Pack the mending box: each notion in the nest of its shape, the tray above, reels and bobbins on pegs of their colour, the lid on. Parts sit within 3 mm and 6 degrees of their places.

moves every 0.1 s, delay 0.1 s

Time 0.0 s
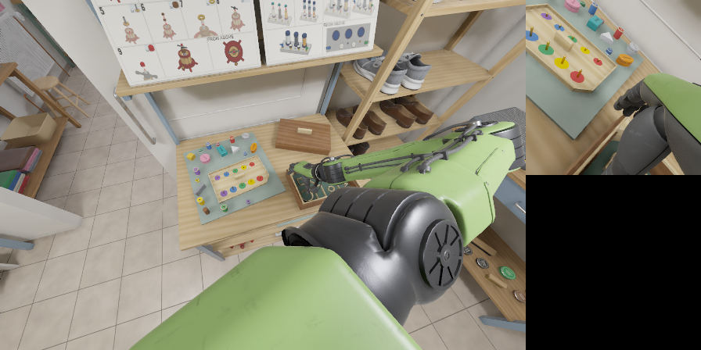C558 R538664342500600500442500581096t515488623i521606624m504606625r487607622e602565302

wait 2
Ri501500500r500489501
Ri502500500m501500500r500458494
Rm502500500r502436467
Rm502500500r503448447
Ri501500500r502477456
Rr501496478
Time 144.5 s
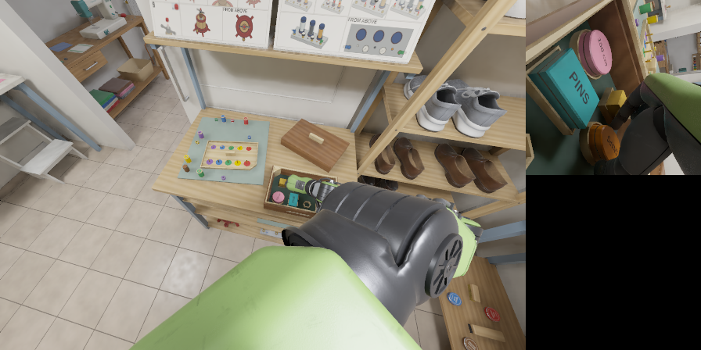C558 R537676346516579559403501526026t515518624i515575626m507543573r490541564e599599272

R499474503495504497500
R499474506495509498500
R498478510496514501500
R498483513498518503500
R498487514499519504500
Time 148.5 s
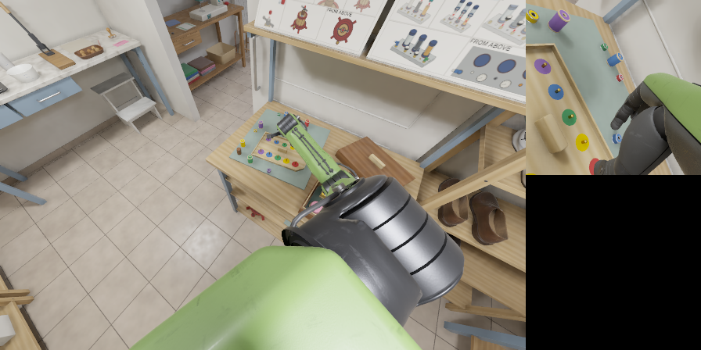C558 R535658396531595501503498600026t515518624i515575626m507543574r490540566e557615307

B500500573
B500500566
B500500558
B500500548
R501500499 B500500537
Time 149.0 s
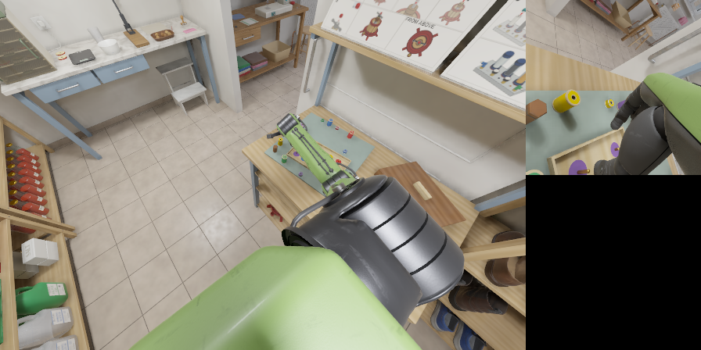C558 R535658396531595501504498600026t515518624i515575626m507543574r490540566e557615307

B500500525
B500500513
R501500500
hold
hold
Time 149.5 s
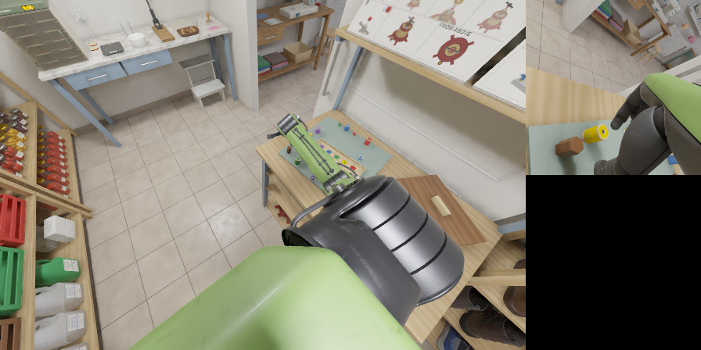C558 R536658396531595501504498600026t515518624i515575626m507543574r490540566e557615307

hold
Ri500499500
R497504500500497499500t500503500i500497500
R494508500500494499500t500507499i500492499m500500498r500500498
R493515500499493499500t500502500i500498500m500500501r499500500
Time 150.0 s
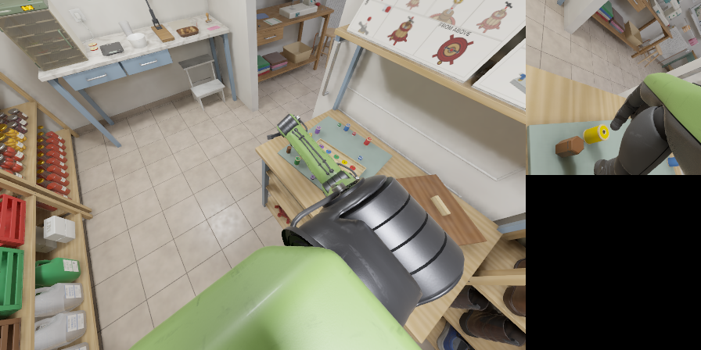C558 R535659396532595502501498600024t515519624i515574626m507543574r490540566e557616307

R494520501499493499500t500499500i500502500r500500501
R496523501499495500500r500500501
R499522500499497501500
R500518500
R500513500500499501500
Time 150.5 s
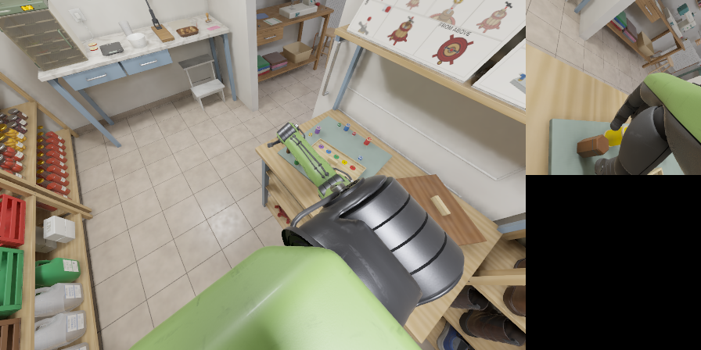C558 R533670397532595503492500600024t515520624i515574625m507543575r490540566e554618305

R499510500
R499508500500500501500
hold
hold
hold
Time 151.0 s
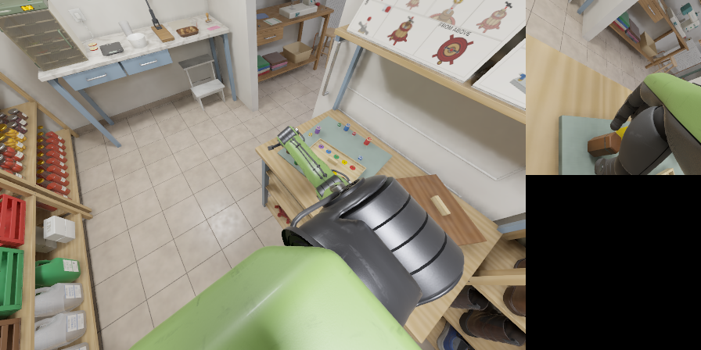C558 R533674397530595503491500600024t515520624i515574625m507543575r490540566e553618305

R500500499
Rt500504500i500496500
Rt500505500i500495500
R501500500i500495500
Rt500504500i500495500
R500500500t500503500i500495500
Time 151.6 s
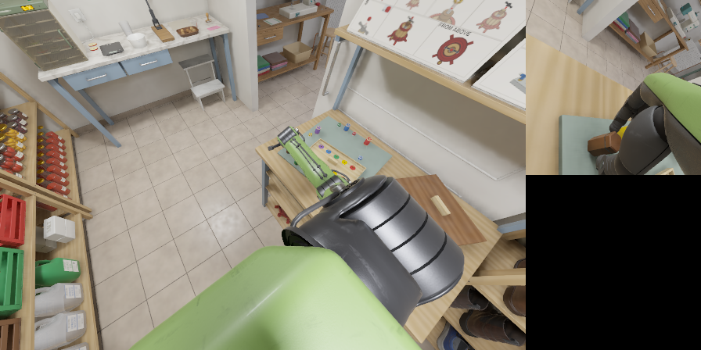C558 R533674397530595503491500600017t515524624i515569625m507543575r490540566e553618305

Rt500503500i500495500
Rt500503500i500495500
Rt499503500i500495500
Rt499504500i500494500
Rt500504500i501494500
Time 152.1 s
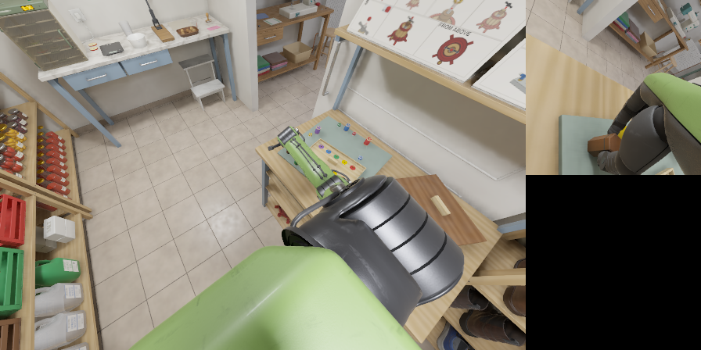C558 R533674397530595503491500600010t515528624i515562626m507543575r490540566e553618305

Rt501503500i501496499m500500499
Rt501507498i501492497m500500497r500500498
Rt502511496i502489495r500500497
Rm500500497
Rt501513497i502489497m500500497r500500497
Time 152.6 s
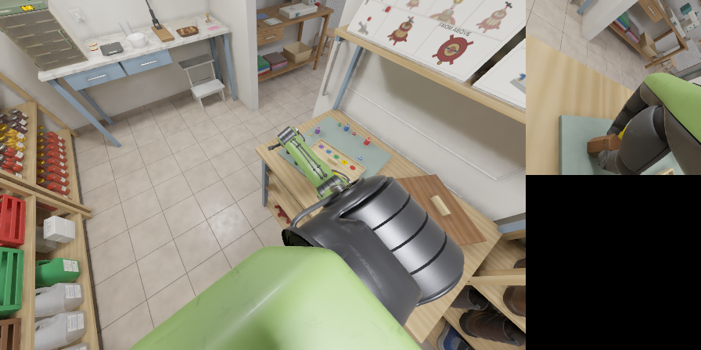C558 R533674397530595503491500600008t515529624i516560625m507544572r490540564e553618305

Rm500500497r500500497
Rm500500497
Rt501511497i501487496m500500497r500500497
hold
Rm500500497r500501497
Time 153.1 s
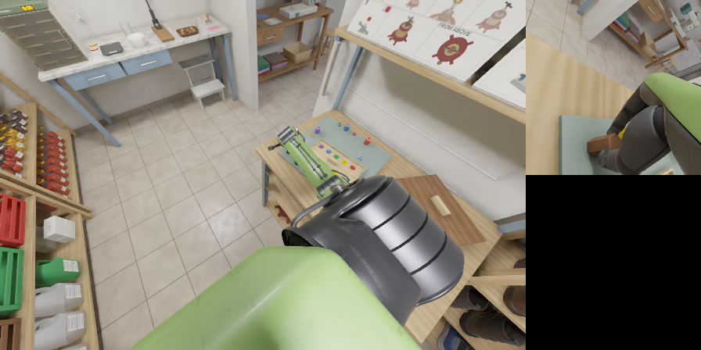C558 R533674397530595503491500600007t515530624i515561626m507544567r490540560e553618305

hold
Rt502512497i502488496m500500497r500501498
R499499500
hold
Rm500501499r500501499
hold
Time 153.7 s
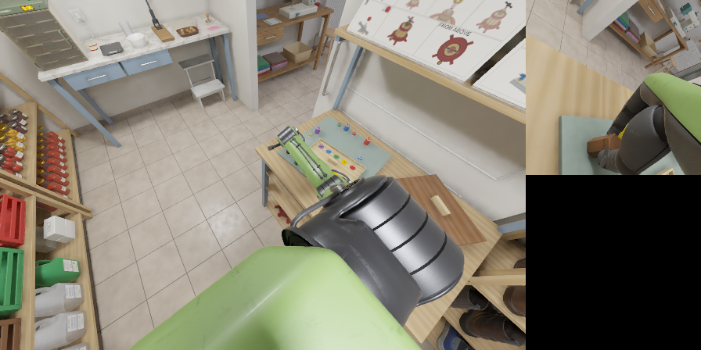C558 R533674397530595503491500600008t515529624i515560626m507544563r490542556e553618305

hold
R500498500
R500491500e500491500
R500482500e500482500
R500475500e500477500
R500473499e501477500
R500474500e501477500
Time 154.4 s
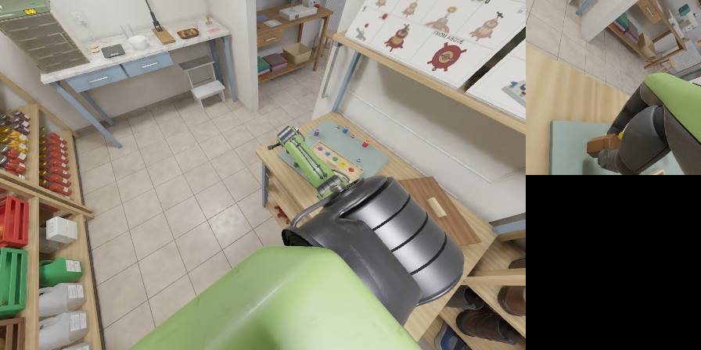C558 R533673397530595503491500600008t515529624i515560626m507545563r490543556e553618305

R500479500e500478500
R500487500e498482500
hold
hold
hold
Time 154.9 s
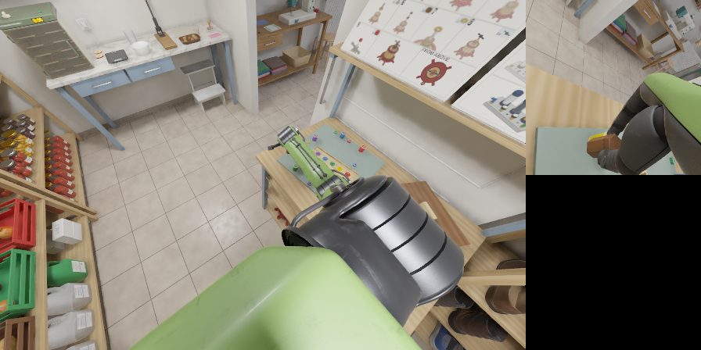C558 R533674397530595503491500600008t515529624i515560626m507545563r490543556e553618305

R500500500
hold
R501499495
R502499485500499499500
R503498473500498498500
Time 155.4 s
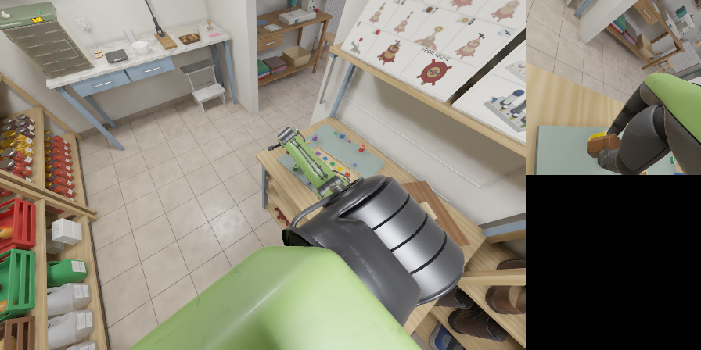C558 R533673395530595503491500600008t515529624i515560626m507545563r490543556e553619304

R504497463499497498500
R504497456500496498500
R504496451500494499500
R505496447500492499500
R506497445500488499500
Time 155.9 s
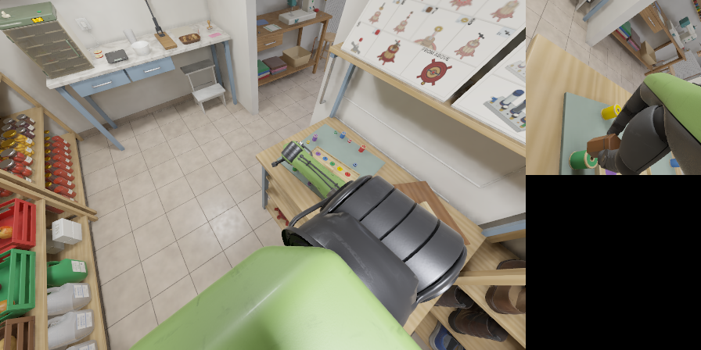C558 R535672374533594506483500599008t516529624i515560626m507545563r490543556e568620291

R505497446500485499500
R505497448500483500500
R505498452499482501500
R505498455498481501500
R504498459497481500500
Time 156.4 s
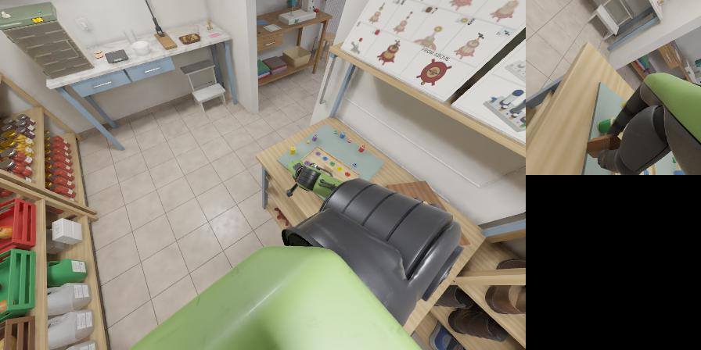C558 R538669349531594516456499590008t516529624i515560626m507545563r490543556e590608277

R504498462496482500500
R504498465495483499500
R504498469495484499500
R504498473495486499500
R504498476495488499500
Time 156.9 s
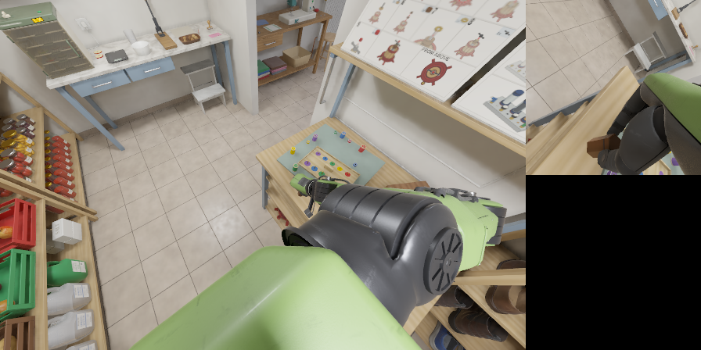C558 R540668331526595518430506572008t516529624i515560626m507545563r490543556e604589277

R503499482496491499500
R501499491498495500500
hold
hold
hold
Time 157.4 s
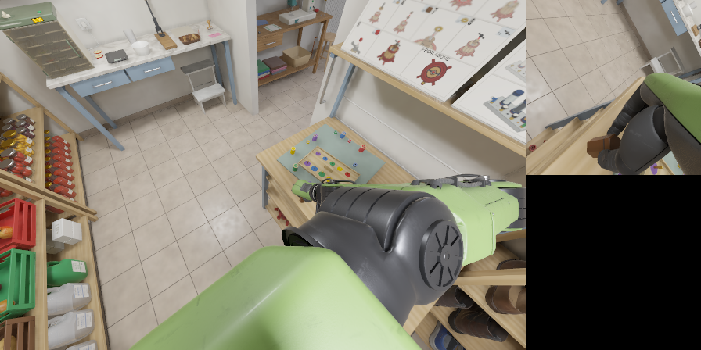C558 R540668325525595516423509563008t516529624i515560626m507545563r490543556e607581281

hold
R501500500500500500500
hold
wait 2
Rt500512497r500501500 B500500498
B500500491
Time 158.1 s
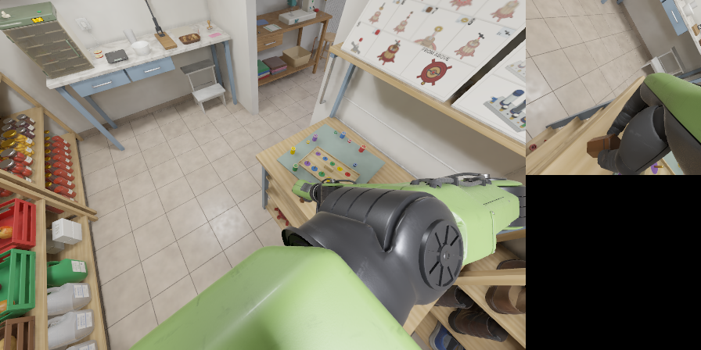C558 R541668325525595516423510563008t516529624i515560626m507545563r490543556e607580281

B500500480
R501500500 B500500468
B500500457
B500500446
B500500437
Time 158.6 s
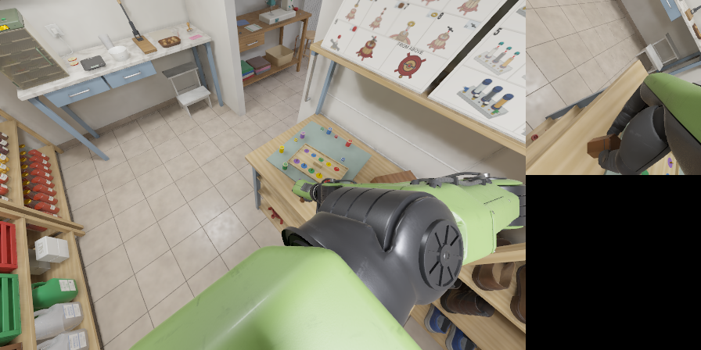C558 R541668325525595516423510563008t515529624i515560626m507545563r490543556e606580284

B500500430
R500500499500501500500 B500500426
B500500422
B500500419
B500500417
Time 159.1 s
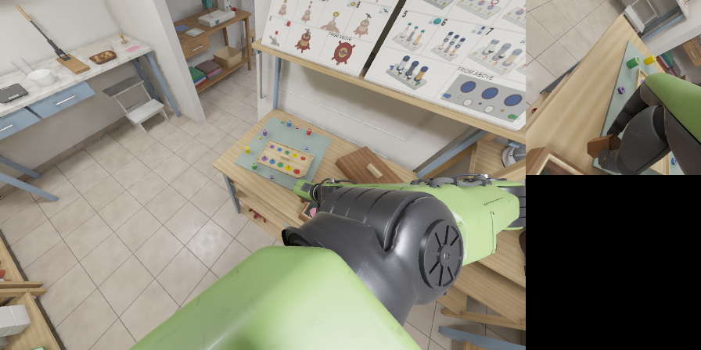C558 R541668325526595516424510564008t515529624i515560626m507545563r490543556e605580284

B500500419
B500500422
B500500427
B500500433
B500500441
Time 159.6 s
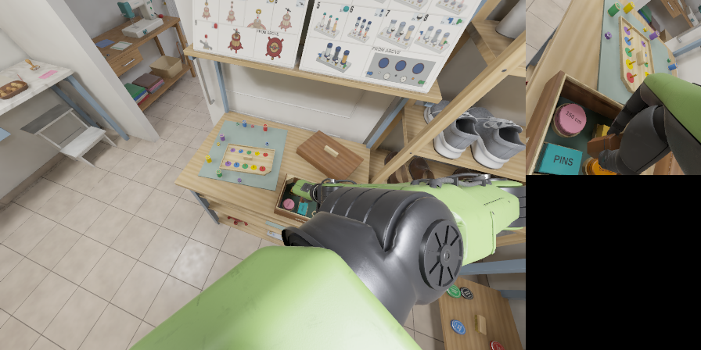C558 R541668325525595516424510564008t515529624i515560626m507545563r490543556e605580284

B500500450
B500500460
B500500471
B500500483
R499499501500499500500
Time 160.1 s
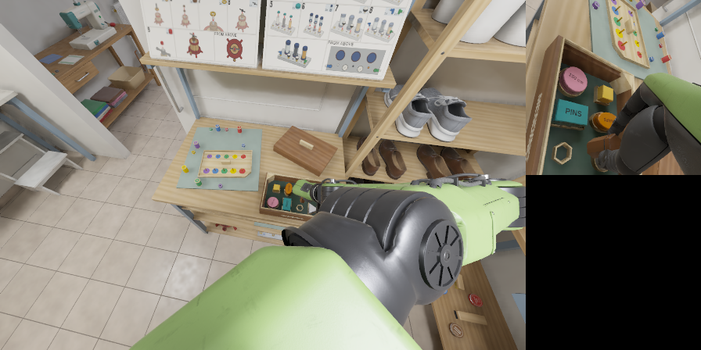C558 R541668325525595516424510564008t515529624i515560626m507545563r490543556e606580282

Rt502512496
hold
hold
R500500499
hold
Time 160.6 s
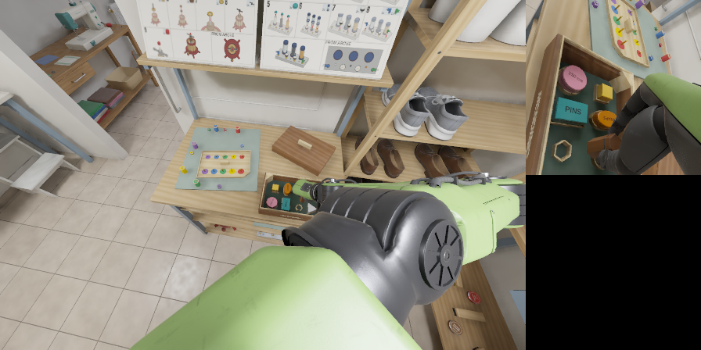C558 R541668325525595516423510563008t515530624i515560626m507545563r490543556e607580282

hold
hold
R500507499501500501500
R500516499501500503500
R501524498502500504500
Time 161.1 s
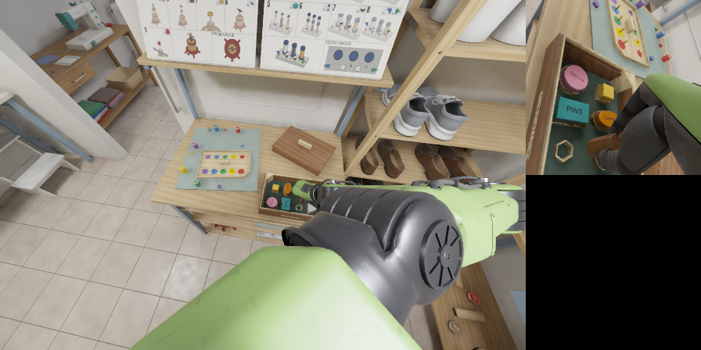C558 R541670325524596517423509563008t515530624i515560626m507545563r490543556e607581280

R502528498503500503500
R501528499503500502500
R500524499503501502500
R499519499
R499514500
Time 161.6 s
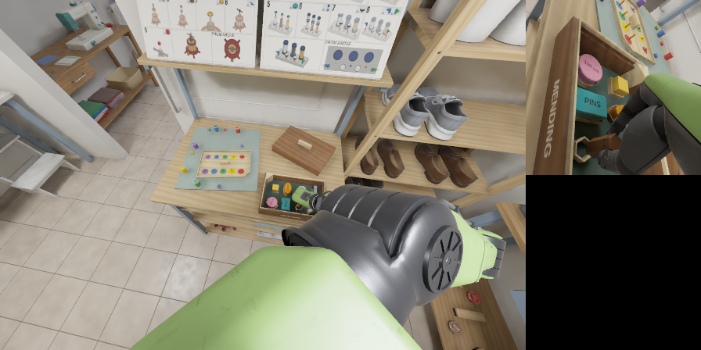C558 R541683325520596521423502564008t515530624i515560626m507545563r490543556e602596264

R500510500501500500500
R500507500
R500505499
R500505500
R500505500500500500500
